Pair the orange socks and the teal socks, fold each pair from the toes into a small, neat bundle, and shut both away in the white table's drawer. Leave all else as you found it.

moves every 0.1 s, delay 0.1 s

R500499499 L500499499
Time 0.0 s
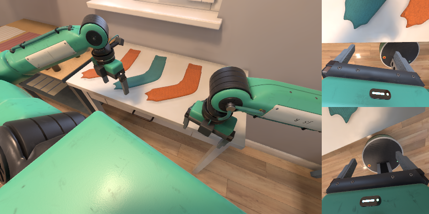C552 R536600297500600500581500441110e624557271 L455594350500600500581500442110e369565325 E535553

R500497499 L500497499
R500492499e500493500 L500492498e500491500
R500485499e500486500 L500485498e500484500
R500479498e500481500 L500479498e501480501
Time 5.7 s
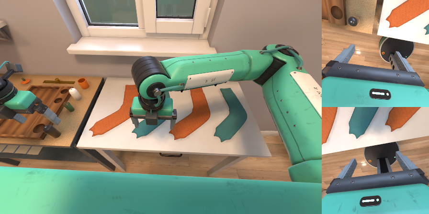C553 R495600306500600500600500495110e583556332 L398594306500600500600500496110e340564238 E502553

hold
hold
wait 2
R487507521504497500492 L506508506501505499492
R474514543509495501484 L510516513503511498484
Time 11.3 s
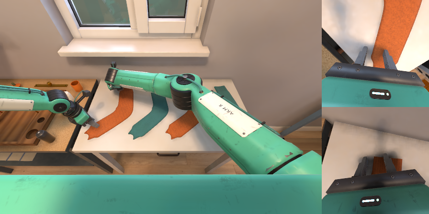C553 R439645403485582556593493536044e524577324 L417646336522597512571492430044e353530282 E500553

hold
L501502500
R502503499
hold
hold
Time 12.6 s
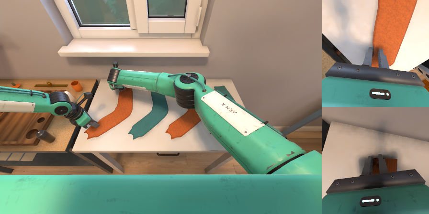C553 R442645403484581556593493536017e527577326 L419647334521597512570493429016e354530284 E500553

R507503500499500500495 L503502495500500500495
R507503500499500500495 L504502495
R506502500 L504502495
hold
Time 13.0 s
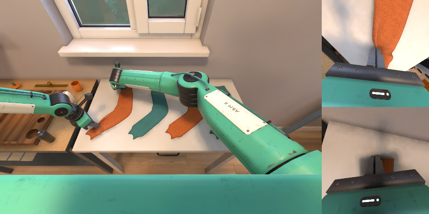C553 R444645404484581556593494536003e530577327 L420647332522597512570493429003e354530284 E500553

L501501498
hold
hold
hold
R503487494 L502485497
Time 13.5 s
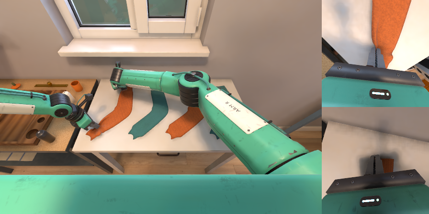C553 R445645404484581556593494536003e531576327 L420647332522597512570493429003e354530283 E500553

R503471489 L503468495
R502460484 L504458491
R502457480 L503456485
R500456474 L502455479e485501459
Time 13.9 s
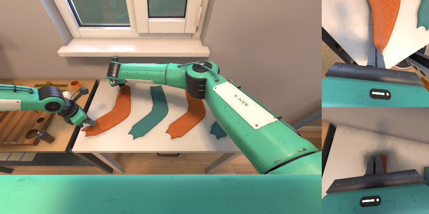C553 R445633398484582556593494536003e536570330 L421633328522597512571493429003e351526275 E500553

R499454470 L501453474500500500500e482510450
R499453467 L500454470e480532447
R500454468 L501455470e480550450
R499471478 L501472480
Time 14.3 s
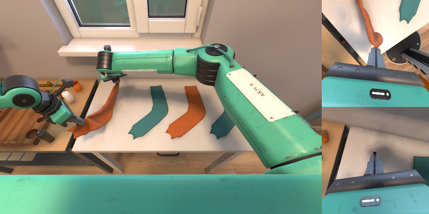C553 R444612386484581556593494536003e542557333 L421612317522597512571493430003e343533253 E500553

R501490493 L500491493
R502499501
L501499500
hold
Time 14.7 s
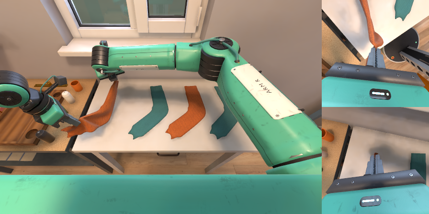C553 R444608382484582555593494536003e543553333 L421608314522597512571493430003e340542246 E500553

hold
R500498498 L500499498
R500498498 L500499498
R500499498
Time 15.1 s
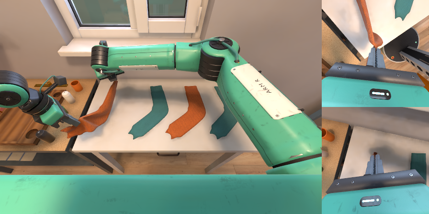C553 R444607382484582555593494536003e543553333 L421608314522597512571493430003e340543246 E500553

hold
hold
hold
hold
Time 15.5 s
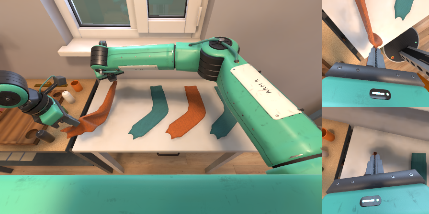C553 R443608382484582555593494536003e543553333 L421608314522597512571493430003e340544246 E500553

hold
L500499498
hold
L499499498e499501497
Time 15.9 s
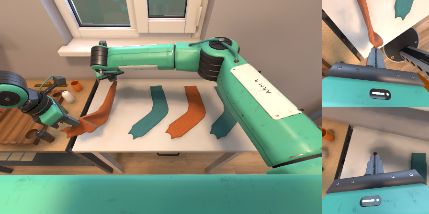C553 R443608382484582555593494536003e543553333 L421608314522597512571493430003e340544245 E500553

L499499499500499500500e499501498
L499499499e499501498
L498499498500499500500e500501497
L498498499501499500500e500502496
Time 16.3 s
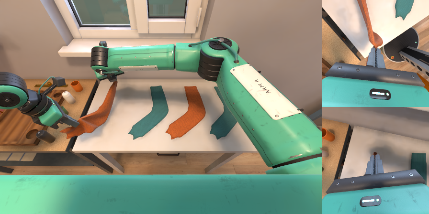C553 R444608382484582555593494536003e543553333 L420608313522597512571493430003e340546244 E500553

L498499499501498500500e500501496
L498499498
L499499498500499500500
L499499498e499504497
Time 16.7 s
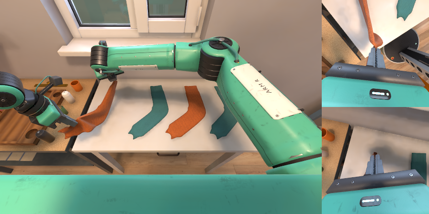C553 R444607382484582555593494536003e543553333 L419607313522597513573493432003e339547243 E500553

L499500498500499499500e500509497
L500499499500499499500
hold
L501500499500499500500e499510501
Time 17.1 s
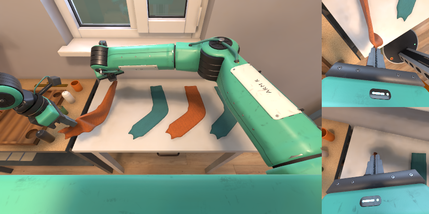C553 R444607382484582555593494536003e543553333 L418608313523596513574492433003e339549241 E500553

L502500499e500512502
L503499500500500499500e500510504
L504499500e500509503
L504499500e500510504
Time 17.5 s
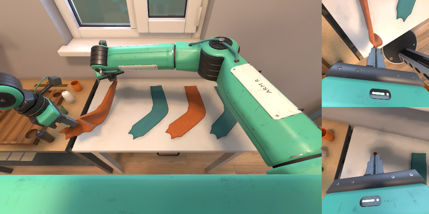C553 R444607382484582555593494536003e543553333 L419608314524596513574491434003e339552242 E500553

L504500500500501500500e500509504
L504499500e500509505
L504499500500501500500e500509506
L504499500500501501500
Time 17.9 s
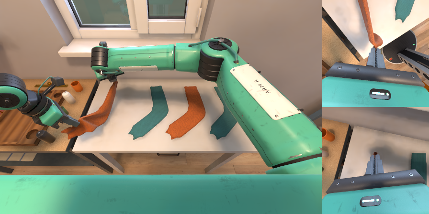C553 R444608382484582555593494536003e543553333 L420609314524596513573491433003e339556243 E500553

L504498501500501501500
L504498500500501501500e500505507
L504498501
L503498501500502501500
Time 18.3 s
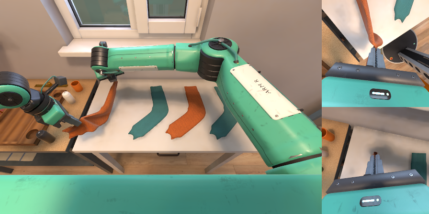C553 R444608382484582555593494536003e543553333 L421608314523597512573491432003e340559246 E500553

L503499500
Le499496504
L502499500501501501500
L502497500e499491503
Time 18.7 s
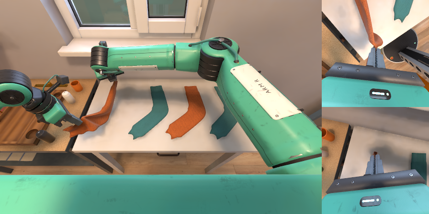C553 R444608382484582555593494536003e543552333 L422608315522597512571492430003e340560248 E500553

L502498499e499490503
Le499494502
L501499499
hold
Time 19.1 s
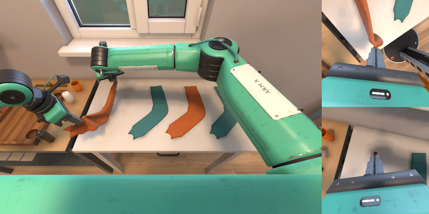C553 R443608382484582555593494536003e543553333 L422608315522597512571493430003e340557249 E500553

hold
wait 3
L502500500
hold
L502499500
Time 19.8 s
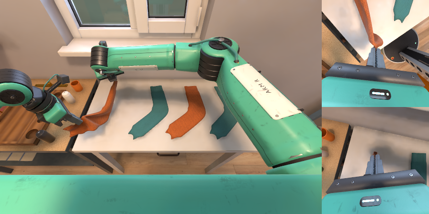C553 R443608382484582555593494536003e543553333 L423608315522597512571493430003e340557249 E500553

hold
hold
hold
R528499501500501498500 L526499500499501500500e505508531
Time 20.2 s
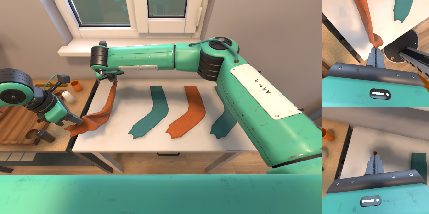C553 R443608382484582555593494536003e543553333 L423608316522597512571493430003e340557249 E500553

R554499502 L551500501498501499500e514519560
R565500505500500498500 L562499503
R566501505500500497500 L563500501498500499500
R563500503500500497500e555498499 L560500500498501498500
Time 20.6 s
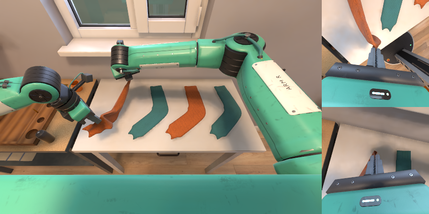C553 R465608383487582556593491535003e559551335 L444608316523597510570490430003e345564270 E500553

R561499502501501497500e553499496 L558500501498501498500e540517564
R563499502501501497500 L559499501498500498500e544513560
R563500503500500497500 L560499501499500498500e549512555
R563501503500500497500 L560500501499501499500e553513551
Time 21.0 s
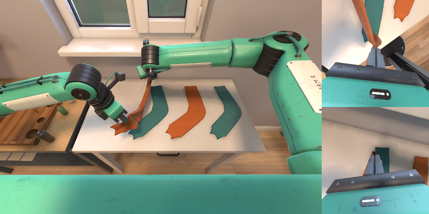C553 R493608384491582557593486535003e584549333 L470608317526596506570486430003e363572300 E500553

R562500504500501497500 L559500502498501498500e555510544
R562500504500501497500 L559500502498500498500
R561500503 L558500501498500498500
R561499503500501498500 L559500501
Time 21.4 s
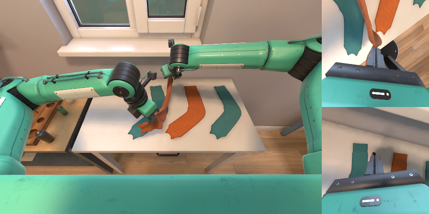C553 R519608386494582557592483534003e606548325 L496609318528596503569482430003e388576320 E500553

R562499503500501497500 L560500501499501498500
R562500503500500497500 L559500501498501498500
R562500504500500497500 L559500502498500498500
R560500503500501497500 L558500502499500498500
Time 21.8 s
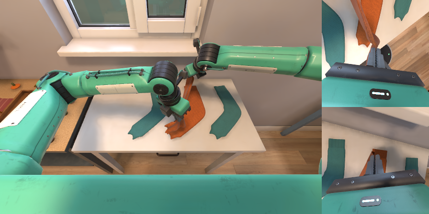C553 R547609387497582557592479534003e626547313 L523609319529596500568479430003e415578330 E500553

R559500503500501497500 L557500502499500497500e551497507
R560500504501501497500 L558499503499501497500e551496504
R555499503501501497500 L553499503499501498500e549500500
R534499501 L532500501e530503498
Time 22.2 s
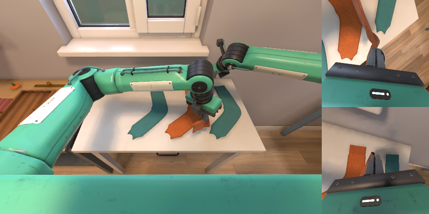C553 R574609389501582558591476532003e640548298 L549609320532595497567476430003e439577334 E500553

R510498500 L509499500e507502499
Le498501500
hold
L499499499500500499500
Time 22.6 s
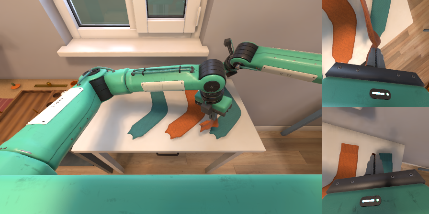C553 R580609389502582558591475532003e644548294 L554609320532595497567475430003e447578333 E500553

hold
R500500500
hold
hold
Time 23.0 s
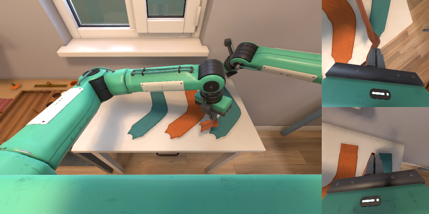C553 R580609389503582558591475532003e644548294 L554609320533594497567474430003e446578333 E500553

hold
hold
hold
hold
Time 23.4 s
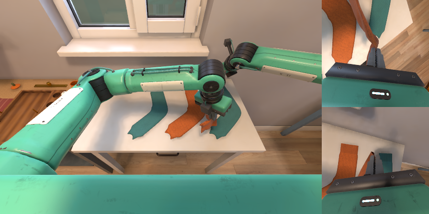C553 R580609389503582558591475532003e644548294 L554609320533594497567474430003e446578333 E500553

hold
hold
hold
hold
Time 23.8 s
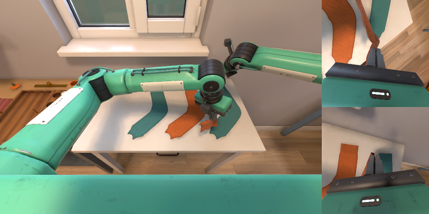C553 R580609389503582558591475532003e644548294 L554609320533594497567474430003e446578333 E500553

hold
hold
hold
hold
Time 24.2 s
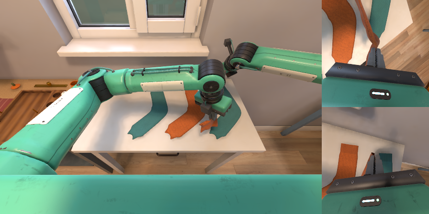C553 R580609389503582558591475532003e644548294 L554609320533594497567474430003e446578333 E500553

hold
hold
hold
hold
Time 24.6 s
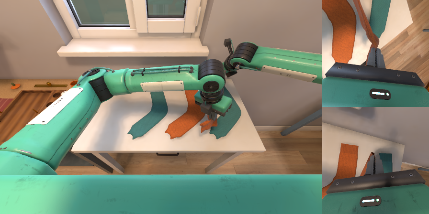C553 R580609389503582558591475532003e644548294 L554609320533594497567474430003e446578333 E500553

hold
hold
hold
hold
hold
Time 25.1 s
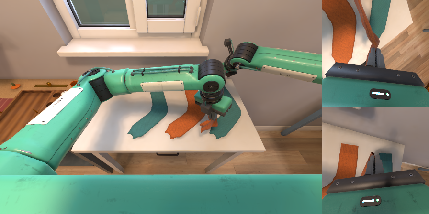C553 R580609389503582558591475532003e644548294 L554609320533594497567474430003e446578333 E500553

hold
R491511500500499496500 L491512501497500498500
R484523500501499493500 L483525502494499496500
R479527502501500492500 L478529504493499494500
R479526502501500492500 L479527503493500494500
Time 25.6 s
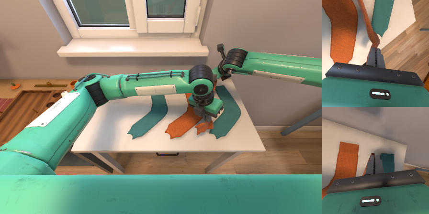C553 R575616390507581558589468533003e640550298 L549617321536593492566468432003e441583332 E500553

R481524501501500492500e477507524 L480525503494500495500
R482521502501500493500 L481522503495500496500
R481519504501500495500 L480520504496500497500
R480518505501500495500 L480519506496500497500e476510490
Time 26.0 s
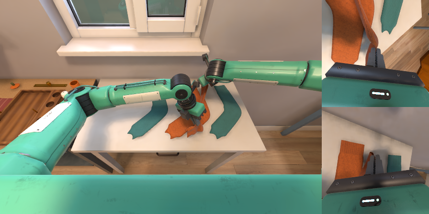C553 R567626392516579559585458532003e631553308 L541627323543589484563457435003e428594327 E500553

R480517506501500495500 L480518506496500497500
R479516506501499496500 L479516506497500498500
R479515506500499497500 L479514505498500498500
R480512507500500498500 L479512506498500498500
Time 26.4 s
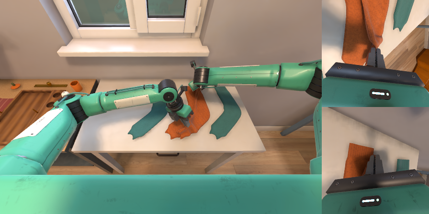C553 R559635395521578559582453533003e621557316 L532636326546586479562452438003e417599323 E500553

R479511507 L478512506
R478509507 L478510506
R478508507 L479509506
R480508506 L480508505
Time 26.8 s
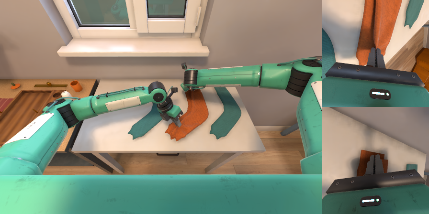C553 R550640399522578559581452532003e612561322 L523641329547585478561450438003e408602319 E500553

R488504504 L487505503
R496500501
R500499499
hold
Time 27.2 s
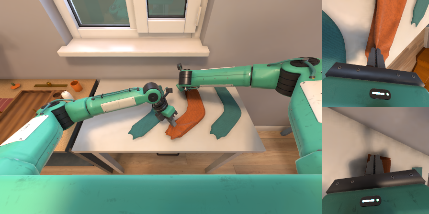C553 R545642400522577559581452533003e607563325 L518644330547585478561450438003e404602317 E500553

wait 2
L499499499
hold
R499499500 L499499499
hold
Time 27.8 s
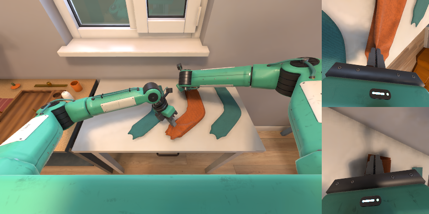C553 R545642400522577559581452533003e607563325 L518643330547585478561450438003e403602317 E500553

hold
hold
R500498498501500500507 L500499499500500500507
R502497499 L501498498
R504497500500500500509 L502497497500500500509
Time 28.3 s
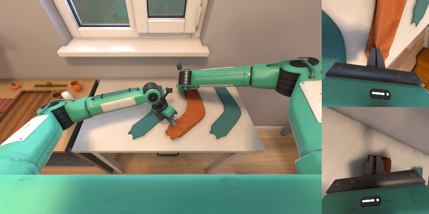C553 R545642400522577560581452532010e606563325 L518643330547585478561450438009e403602317 E500553

R504497500 L502497496
R503496499500500500509 L502497496500500500509
R503496499 L502496496
R502495500500500499504 L501496498500500500504
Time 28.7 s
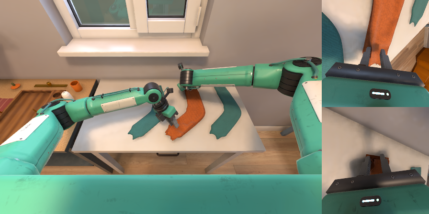C553 R547641400522577559581452532027e608563324 L519643329547585478561450439027e404602317 E500553

R492492499 L495493506
R481488497500500500500 L488488513
R477481494 L485481514
R479475491 L487475510
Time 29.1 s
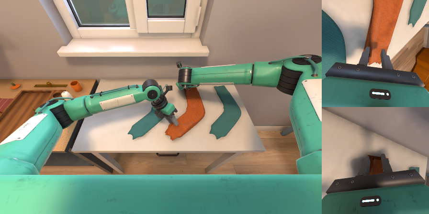C553 R543638400522577559581451532031e606561325 L517639332547585478561450439031e402600317 E500553

R487471489 L494472505
R498471490500501501504 L503472502501500501504
R516480493500502505500 L521480498505499504500e522484517
R534492496500503510500 L539491496508498507506
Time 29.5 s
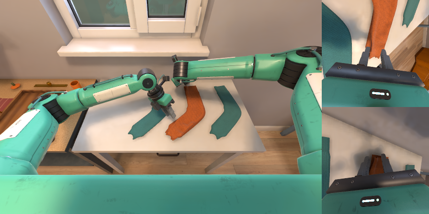C553 R538627397522577559582452532036e605555326 L515628335547585478561450438031e402594320 E500553

R549499498500503512500 L553498495509498508500
R554502499500503512504 L558501494509498507500
R553504499500503512500 L557502494509497507500
R552504499500503512500 L556502494510497507505
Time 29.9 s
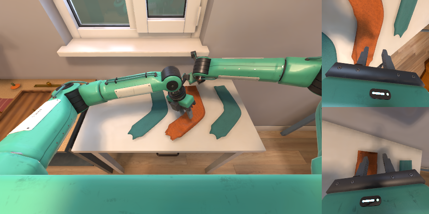C553 R556625395512580559590466528040e624555314 L535626333538592490568465435037e423589329 E500553

R552503499500503511500 L557502494510498507500e569484505
R553502500500503511505 L558502493509498507500e570482500
R553503499499503512500 L556502494509497507500
R550503499500503511500 L552502494509498507500
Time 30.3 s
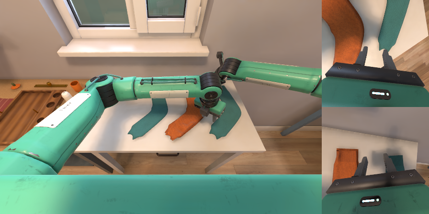C553 R580627395500581559596482524045e640557298 L561628331527596504573483434042e454582331 E500553

R529500499500502506500 L532500496506499504500
R508498500 L509499499503499501503
hold
L497499500500500499500
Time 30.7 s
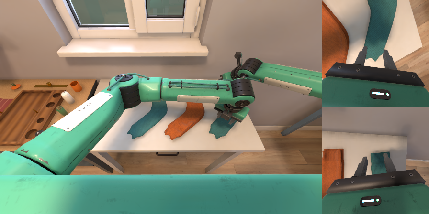C553 R593628395493581558597493521045e646558289 L575628329520597514575494435045e471578327 E500553

hold
hold
hold
R498499499
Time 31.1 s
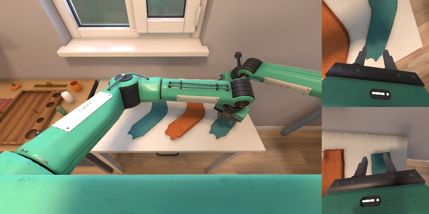C553 R594628395494581558597493521045e647558289 L575628329520597514575493435045e472579327 E500553

hold
hold
L499499499
R499504499 L497505501
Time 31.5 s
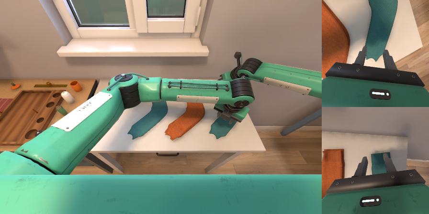C553 R594628395494581558597493521045e647558289 L575628329520597514575493435045e472579327 E500553

R497514501 L495515503
R495521503501500501500 L493522505
R496523503 L493524506
R497522502 L493524506500501500500
